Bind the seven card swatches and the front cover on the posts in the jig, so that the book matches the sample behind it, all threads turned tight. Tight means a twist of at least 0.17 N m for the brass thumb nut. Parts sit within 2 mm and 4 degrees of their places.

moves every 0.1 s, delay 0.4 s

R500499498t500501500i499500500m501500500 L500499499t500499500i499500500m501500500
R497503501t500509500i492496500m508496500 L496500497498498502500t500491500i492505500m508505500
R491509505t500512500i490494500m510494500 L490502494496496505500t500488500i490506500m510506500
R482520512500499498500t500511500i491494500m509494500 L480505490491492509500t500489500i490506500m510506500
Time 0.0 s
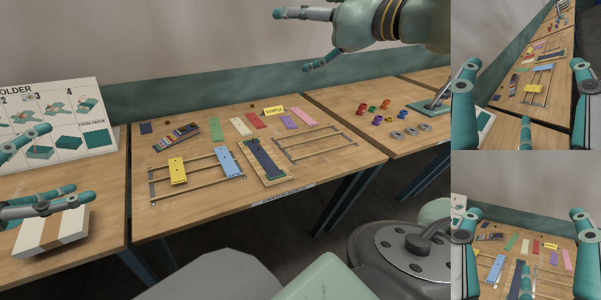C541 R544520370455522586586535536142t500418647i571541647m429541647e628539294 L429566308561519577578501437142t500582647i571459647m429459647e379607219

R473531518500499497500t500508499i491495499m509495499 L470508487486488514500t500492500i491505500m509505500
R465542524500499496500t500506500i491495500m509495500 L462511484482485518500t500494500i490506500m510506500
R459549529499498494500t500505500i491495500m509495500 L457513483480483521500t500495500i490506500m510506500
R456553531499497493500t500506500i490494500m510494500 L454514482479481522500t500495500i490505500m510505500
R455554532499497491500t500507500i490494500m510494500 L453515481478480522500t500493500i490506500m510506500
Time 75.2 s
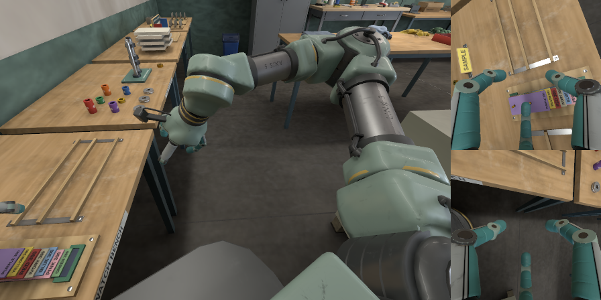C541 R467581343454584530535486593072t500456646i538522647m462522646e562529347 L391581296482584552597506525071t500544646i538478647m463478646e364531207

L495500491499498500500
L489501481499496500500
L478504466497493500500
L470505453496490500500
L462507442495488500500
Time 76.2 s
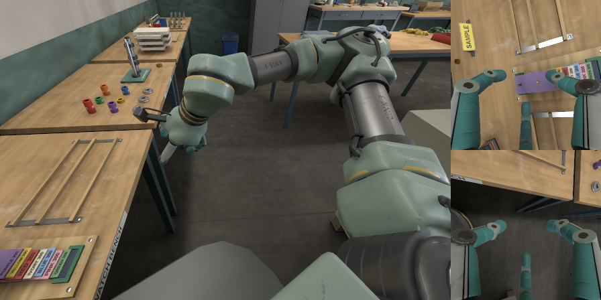C541 R467581343454584529535486593072t500456646i538522647m462522646e561529347 L378584277475586544592507538071t500544646i538478647m463478646e364537187

L456509431495484501500
L456509431496484502500
L456509432496484502500e526534457
L455509432496484502500e525532464
L456509432496484502500
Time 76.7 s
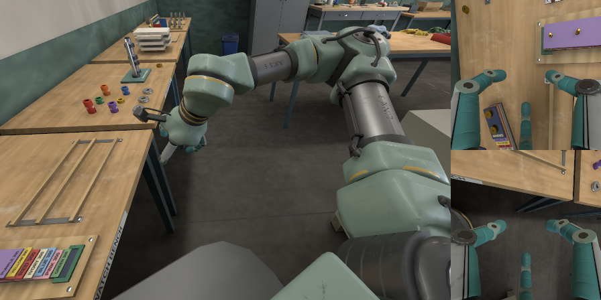C541 R467581343454584529535486593072t500456646i538522647m462522646e561529347 L360588250467588533582510556071t500544646i538478647m463478646e371551163

L456510432496485503500
L456509431496485503500
L455509431496484504500e523514477
L455508431496484504500e521506479
L455509431497484504500e520499480
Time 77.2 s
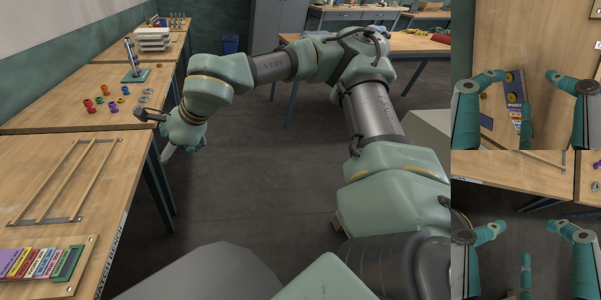C541 R467581344454584529535486593072t500456646i538522647m462522646e561529347 L343591225460589522569514571071t500544646i538478647m463478646e379562149

L456509431497485505500e518494482
L456508432497485505500e515492485
L459507435497486505500e511493489
L462506441498487505500e506490493
L470505453498489505500
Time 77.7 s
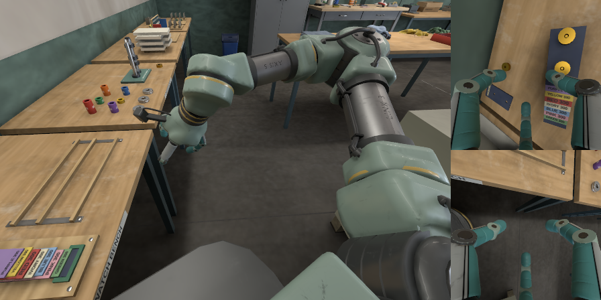C541 R467581344454584530535486593072t500456646i538522647m462522646e561529347 L322597194452588507550521584071t500544646i538478647m463478646e391567137

L478502465499492504500
L488500480
L495499490
hold
hold
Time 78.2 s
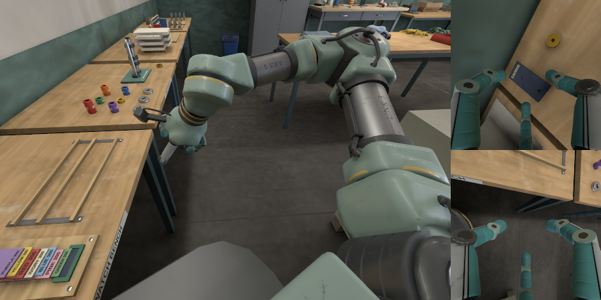C541 R467581344454584530535486593072t500456646i538522647m462522646e561529348 L307600172447585496534526590071t500544646i538478647m463478646e394563134

hold
L496506499
L492514499499499501500
L492522500
L495525500
L499521500
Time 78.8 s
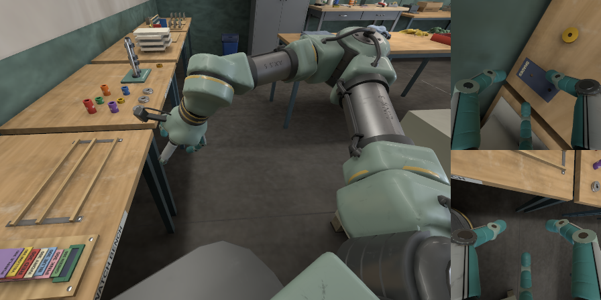C541 R467581344454584530535486593072t500456646i538522647m462522646e561529347 L305600169446584495532527591071t500544646i538478647m463478646e394563134

L501515499t500496500i496502500m503502500
L502508499t500488500i489506500m510506500
Lt500488500m510506500
L502501500t500489500i490506500m510506500e500505501
L502500500t500497499i496503499m504503499
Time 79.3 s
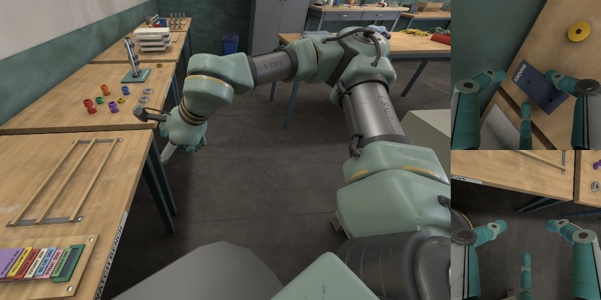C541 R467581344454584530535486593072t500456646i538522647m462522646e561529347 L303609169446584493531528591070t500543646i538478647m463479646e394565134

L503501500t500495498i493504497m508505497
Lt500494498i492504497m510507496
L504501500
hold
hold
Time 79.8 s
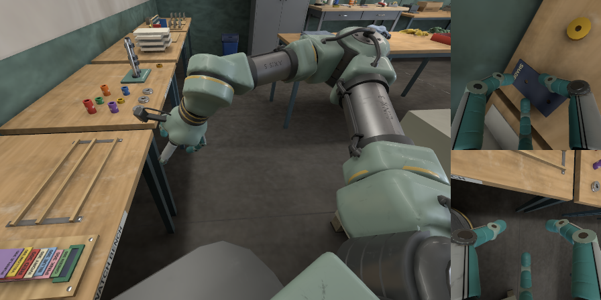C541 R467581344454584530535486593072t500456646i538522647m462522646e561529347 L303610169445583494531528591047t500532646i525486646m472482647e394566134

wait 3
L502498499
L502495499
L502491499
L502486500
L502477500500500500500
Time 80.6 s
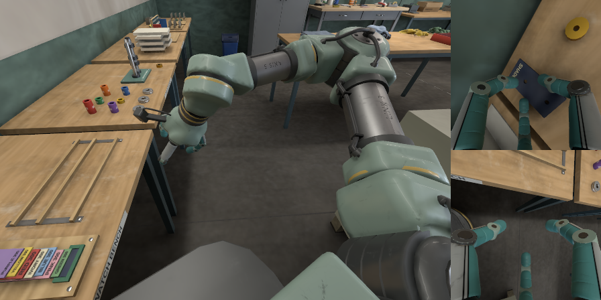C541 R467581344454584530535486593072t500456646i538522647m462522646e561529347 L303610170445583494531527591041t500530646i519489644m473480646e394567134

L502468501500497499500
L503457504500491497500
L505449509501484495500e479468515
Re499500500 L510450520502479494500e475464521
L516457532502477494500e474466527
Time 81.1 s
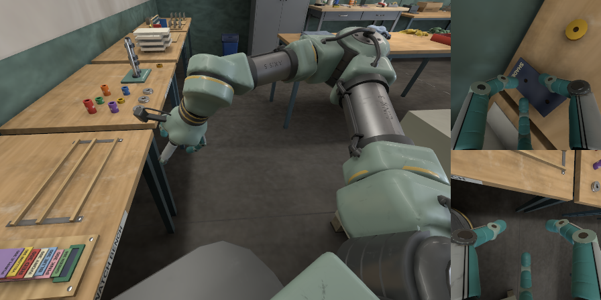C541 R467581344454584530535486593072t500456646i538522647m462522646e561529348 L304606169446584494531527591041t500532646i519489644m475481646e394564134

L521471542503476494500e473472530
L525483548503475494500e473479533
L526492550503475495500e472486537
L526497549503476495500e473494538
L521499538503482496500
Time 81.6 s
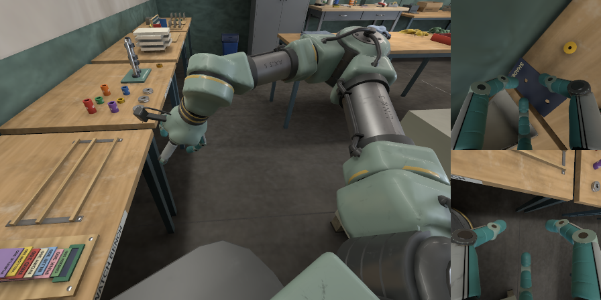C541 R467581344454584530535486593072t500456646i538522647m462522646e561529347 L307588176454587483511524596041t500532646i519489644m475481646e385551142

L515499526502488497500
L510499515501492499500
L507498511501494499500
L506498510501495499500
L506498510501495499500
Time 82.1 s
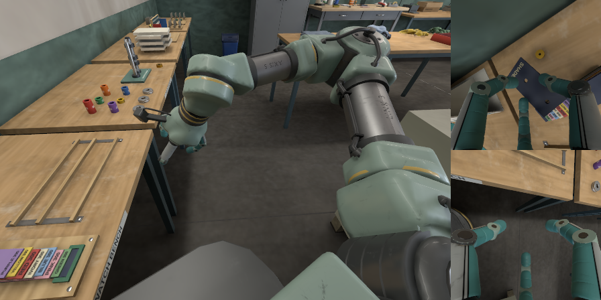C541 R467581344454584530535486593072t500456646i538522647m462522646e561529347 L317586194467591475482520596041t500532646i519489644m475481646e376548154

L506499510501495499500
L507499509501495499500
L507499509501495499500
L507499509501495499500
L507499509501494500500
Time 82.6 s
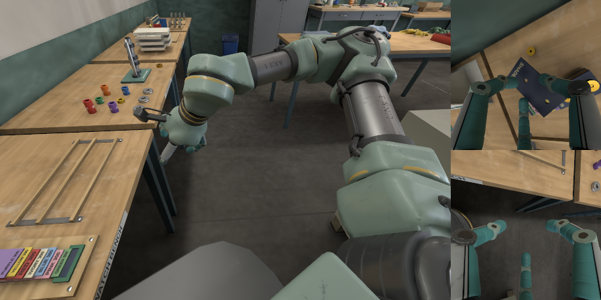C541 R467581344454584530535486593072t500456646i538522647m462522646e562529347 L319586199471592473474519595041t500532646i519489644m475481646e374549158

L507499510501494500500e496492509
L508499511501494499500e497489508
L508498511501494499500e497485509
L508498512501494499500
L508498511501494499500
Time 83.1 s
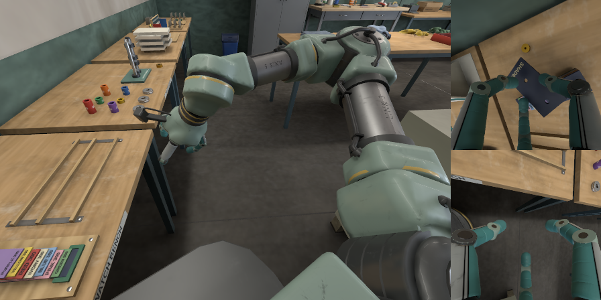C541 R467581344454584530535486593072t500456646i538522647m462522646e562529347 L321586203474592472467518593041t500532646i519489644m475481646e372547161

L508498511501494499500
L509498514502493499500
L514498524503487499500e496474520
L519498534503482499500
L523498542504477499500
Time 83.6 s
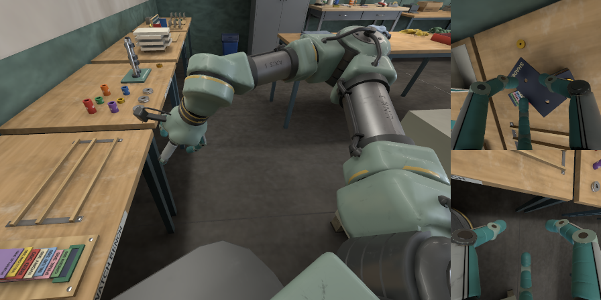C541 R467581344454584530535486593072t500456646i538522647m462522646e562529347 L324586208478593471460518590041t500532646i519489644m475481646e371541164

L525499545504476499500
L525499545504475499500
L524499544504475499500
L523498543503475499500
L523498542503475499500
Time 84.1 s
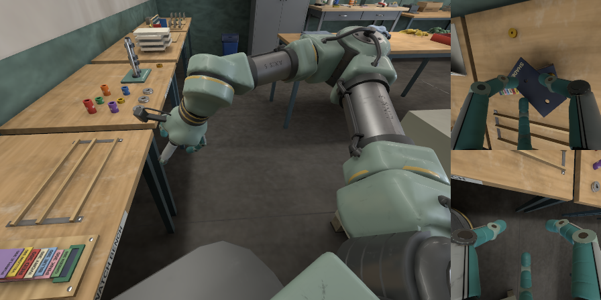C541 R467581344454584530535486593072t500456646i538522647m462522646e561529347 L330586219485594470441516580041t500532646i519489644m475481646e369531174

L523498542502475500500e494497539
L523499541502475500500
L522499539501474500500
L521499538501475500500
L521498537500475500500e500494538
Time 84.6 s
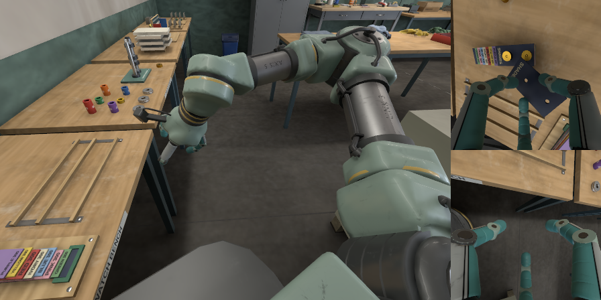C541 R467581343454584530535486593072t500456646i538522647m462522646e561529347 L339586237496596471418514555041t500532646i519489644m475481646e366527189

L521498537500475500500e503490537
L520498536499475500500e504490538
L519498535499474500500e505491538
L518499533498474500500e505494537
L518499532498475499500
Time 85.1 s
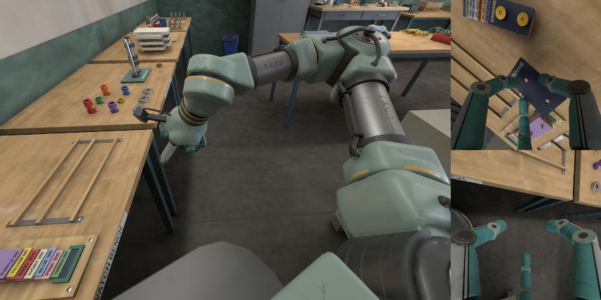C541 R467581343454584530535486593072t500456646i538522647m462522646e561529347 L348586253506596472404513524041t500532646i519489644m475481646e366525203

L517499531498475499500
L516499530498475498500
L515499529497475498500
L515500527497475497500
L515501526497475497500
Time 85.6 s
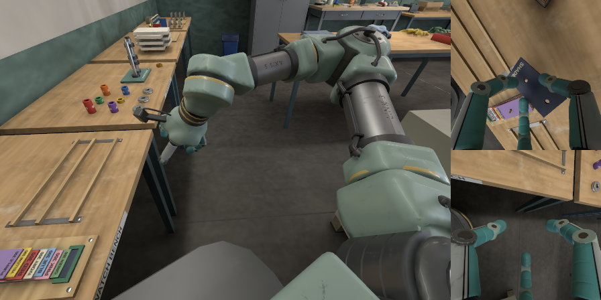C541 R467581343454584530535486593072t500456646i538522647m462522646e561529347 L355586267517595474402514488041t500532646i519489644m475481646e367523216

L514503524497475496500
L513505523497475496500
L512506521498476496500
L511508519498476495500e501511514
L510509516498476495500e501508511
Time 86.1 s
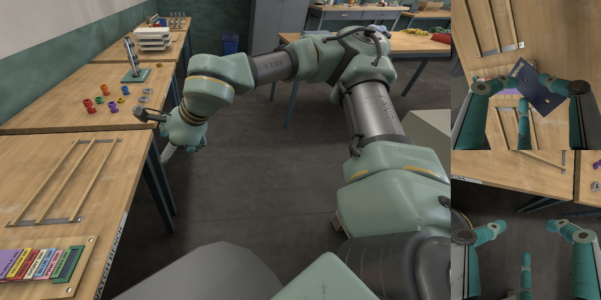C541 R467581343454584530535486593072t500456646i538522647m462522646e561529347 L361586279529593478412516454041t500532646i519489644m475481646e369525226

L508509514498475494500e502504508
L508509512498475494500e501503505
L507509511499475494500e499504502
L506508509500476494500e497505498
L504506506500479494500e497505495
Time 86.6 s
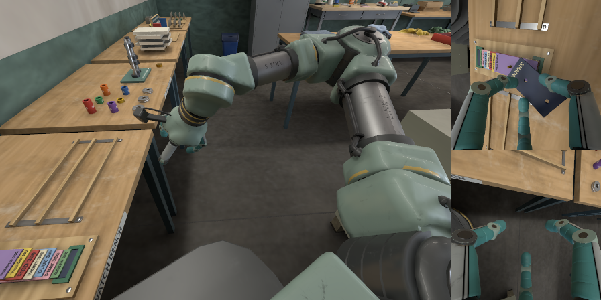C541 R467581343454584530535486593072t500456646i538522647m462522646e562528347 L365589286540591485431518430041t500532646i519489644m475481646e369529230

L503504504500483495500
hold
L502500500500495499500
hold
hold
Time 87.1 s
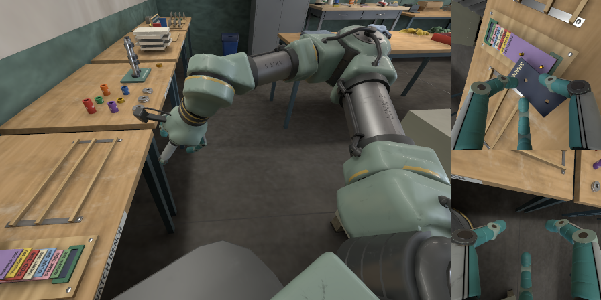C541 R467581343454584530535486593072t500456646i538522647m462522646e562528347 L368593292551586500463522410041t500532646i519489644m475481646e368530228

hold
L508499494
L515499489500499500500
L524499482e498489480
L528500478500499499500e499486477
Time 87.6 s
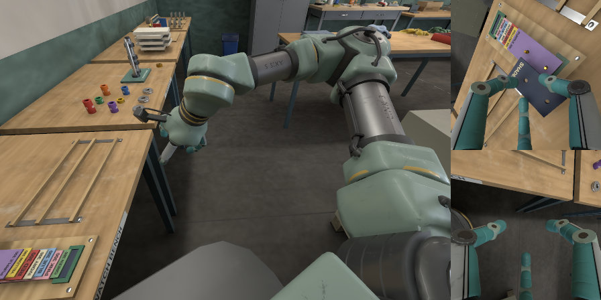C541 R467581343454584530535486593072t500456646i538522647m462522646e562529347 L368594292552585503469522408041t500532646i519489644m475481646e367530227

L527502479499499499500e500488481
L522503484e500492487
L514504490e501495494
L507503495e500500499
L503502498e500502502
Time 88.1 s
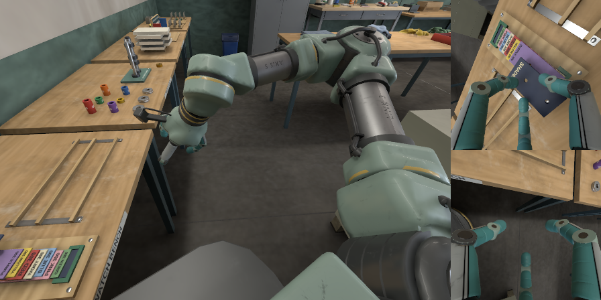C541 R467581343454584530535486593072t500456646i538522647m462522646e562529347 L376595286552585504470522407041t500532646i519489644m475481646e367526219

L501501499e500502503
L501502499
L501502499
L501503499
L501503500
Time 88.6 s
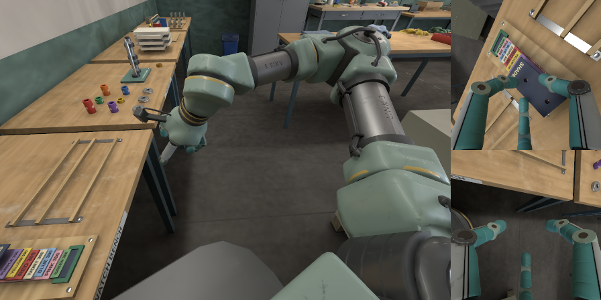C541 R467581343454584529535486593072t500456646i538522647m462522646e562529347 L380596284553585503471522407041t500532646i519489644m475481646e367525216

L501504499
L501504499
L501504499
L501504499i501500500m507508497
L501503499t500497499i504498501m503505499
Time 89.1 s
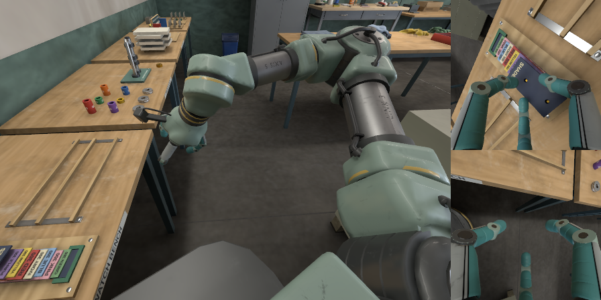C541 R467581343454584530535486593072t500456646i538522647m462522646e561529347 L380598284553585503471522407041t500532646i519489644m475481646e366526217

L501502499t500504500i511494502m496501500
Lt500508500i515491503m490498501
L501501500t500509500i513493502m489498501
L502500500t500509501m489498501
L502498500t500504500m495500500
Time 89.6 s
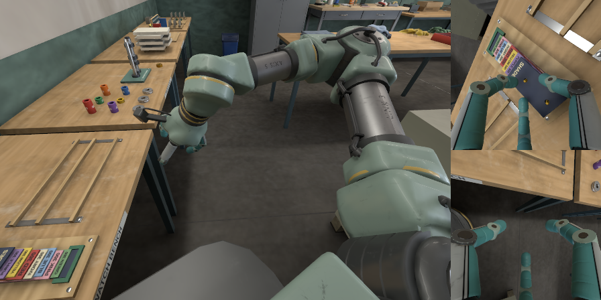C541 R467581343454584530535486593072t500456646i538522647m462522646e561529347 L379599284553585503471522407044t500532646i522487645m475481646e366527217

L503496499t500501500m499500500
L503493499t500499500
L502486499500499501500
L499480496t500496500i496502500m504502500
L489477485498497503500t500488500i490506500m510506500
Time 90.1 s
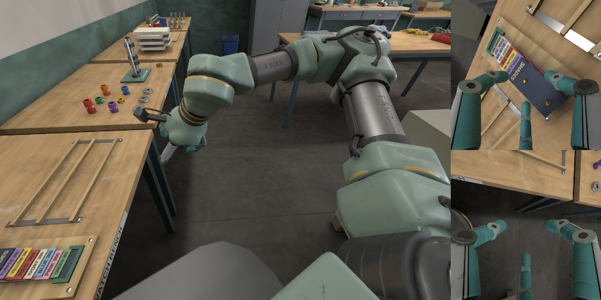C541 R467581343454584529535486593072t500456646i538522647m462522646e562529347 L380600284553585503471522407067t500542647i535480647m464479647e366527217

L478479471496495505500t500488500i490506500m510506500
L467487459495492507500t500489500i491505500m510506500e499494468
L460495450495491508500t500497499i495503499m505503499
L456500446495490509500t500497500i497501500m502502500
L455503445494490510500t500498499i497502499m503502499
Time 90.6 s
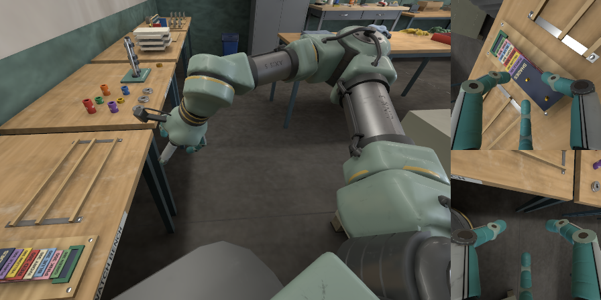C541 R467581343454584529535486593072t500456646i538522647m462522646e561529347 L378594282551586503472520406053t500534647i529483647m470482647e367524215

L456503445494490510500t500494499i494504498m507504498
L456503445494490510500t500499500i498501500m502501500e501507465
L456503445495490510500t500497499i495503498m505502498e502508466
L455504445495489510500t500502501i503498501m497498501e502509468
L455504445496489510500e503508471
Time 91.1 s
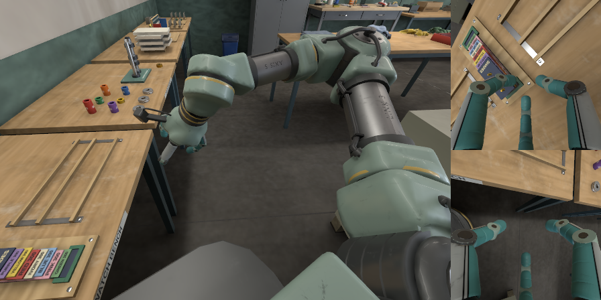C541 R467581343454584530535486593072t500456646i538522647m462522646e562529347 L359594260539592503484510402033t500525646i521488646m478488646e367522196

L456503445496489510500e503508473
L456504445496489510500e503510475
L456503445496489510500e503511477
L456504445496489510500
L456504445497489510500
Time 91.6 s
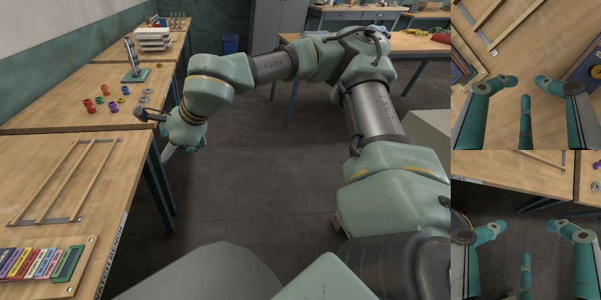C541 R467581343454584530535486593072t500456646i538522647m462522646e562529347 L340595238526596503499503400034t500525646i522488646m478487646e368526182

L457506445497489510500
L457508445497489510500
L458510447497490510500
L461511451498490509500
L469510460499492508500
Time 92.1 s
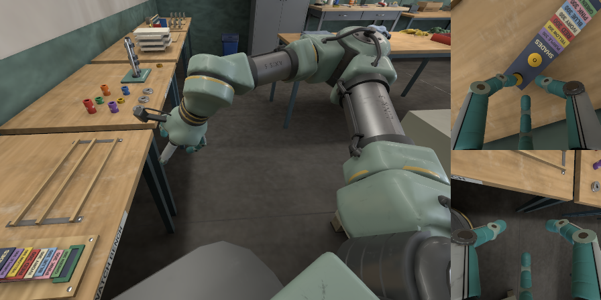C541 R467581343454584530535486593072t500456646i538522647m462522646e562529347 L323598218514599502512500401035t500525646i522487646m478487646e369530174

L477508470499494506500
L488504481499496504500
L495501491
hold
hold
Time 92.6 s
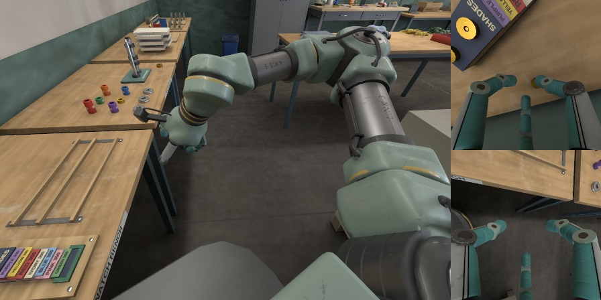C541 R467581344454584530535486593072t500456646i538522647m462522646e562529347 L306603198502600500526500404035t500525646i522487646m478487646e370536170

hold
hold
hold
hold
L503497499
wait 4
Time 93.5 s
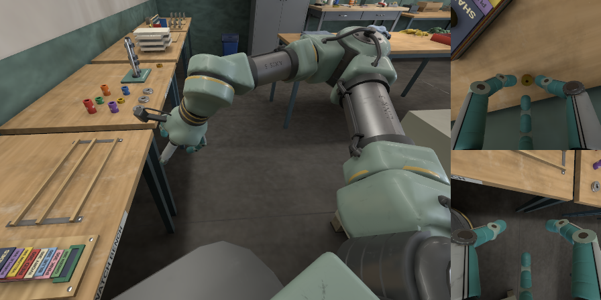C541 R467581344454584530535486593072t500456646i538522647m462522646e562529347 L304603196500600500528500404035t500525646i522487646m478487646e369536170

L498507500
L494515501
L494522501
L496523500t500496500i497501500m503502500
L499518500t500488500i490505500m510506500
L501511499
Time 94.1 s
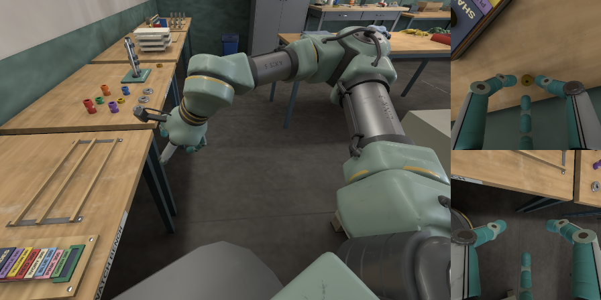C541 R467581344454584530535486593072t500456646i538522647m462522646e562529347 L303605196500600500528500404035t500525646i522487646m478487646e369537171

L501505500t500499500i499501500m502501500
Lt500498497i497502497m504503497
Lt500494496i494504496m508505495
Li493504496
L502498499t500494498i495503498m505504497
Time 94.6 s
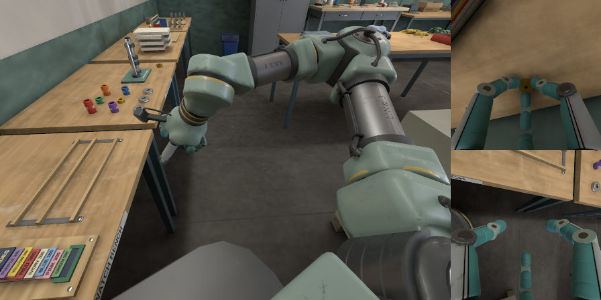C541 R467581344454584530535486593072t500456646i538522647m462522646e562529347 L301612196500600500528500404021t500518647i515491647m484490647e367540173

Li494504497m506505497
Lt500495498i496503498m504504498
Lt500497499i497502499m503504499
L502496499
L502493499m504504498
L502489499
